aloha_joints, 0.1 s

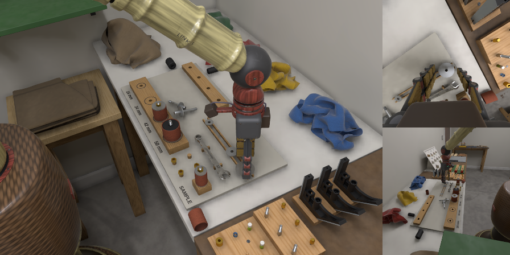R joints 20 17 54 60 0 48 10, 628 -221 51, 0 -1 -100, -50 -86 0, 62. Torso joints 246. Base. Camera 310 -681 705, 27 67 -69, 90 -43 -7
[0.353, 0.305, 0.940, 1.046, -0.007, 0.839, 0.178, 0.47, 0.246, 0.000, 0.000, 0.000]

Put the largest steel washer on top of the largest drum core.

[0.354, 0.314, 0.946, 1.045, -0.007, 0.823, 0.178, 0.47, 0.246, 0.000, 0.000, 0.000]
